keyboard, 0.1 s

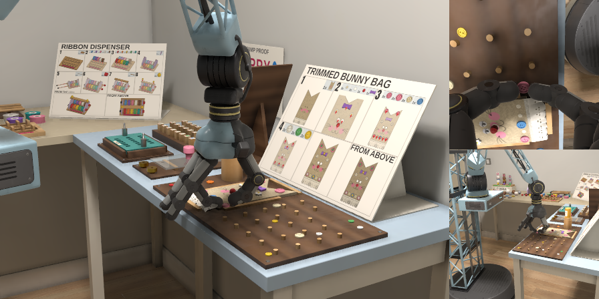R 1 403 1095, 0 100 1, -95 1 -31, 11, tips 0 -19 158, 30 117 164, 0 15 160, -30 114 166. Base. Camera 426, 0 26 97, 100 0 0

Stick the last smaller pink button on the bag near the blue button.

> r4 w6 e9 j1 x2
